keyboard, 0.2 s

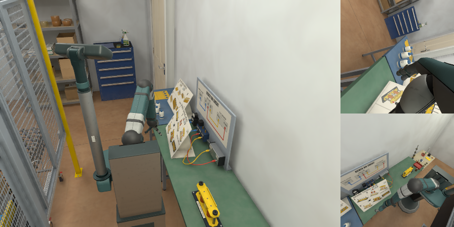R -100 1098 1566, 41 88 24, -32 -11 94, 96, tips 15 -12 123, 24 106 124, 6 106 125. Base. Camera 1234, 0 52 86, 100 0 0

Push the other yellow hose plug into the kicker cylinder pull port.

> a2 r6 i1
